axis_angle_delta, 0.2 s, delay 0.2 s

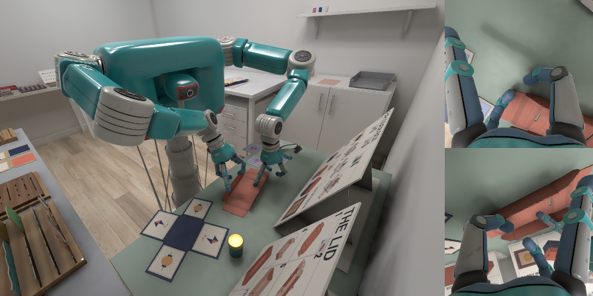R 356 23 57, 44 19 -88, 67 58 47, 23, tips 0 -19 112, 93 0 112, 0 17 111, -96 0 108. L 404 177 16, 3 20 -98, 100 -9 2, 22, tips 0 17 111, 94 0 110, 0 -18 111, -96 0 109. Base. Camera 760 -350 508, -67 53 -52, 65 76 -5

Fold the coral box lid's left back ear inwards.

right position: 3.5 -1.9 0.7; rotation: -0.43 0.00 0.90 32.4; gripper: 2.2; thumb: 0.0 0.1 -0.1; index: 0.3 0.0 -0.3; middle: 0.0 0.0 0.0; ring: -0.1 0.0 0.0
left position: -0.2 0.3 -0.9; rotation: 1.00 0.07 -0.05 3.5; gripper: 2.2; thumb: 0.0 0.1 0.1; index: 0.2 0.0 -0.2; middle: 0.0 0.0 0.0; ring: 1.4 0.0 1.0
base: 0.0 0.0 0.0
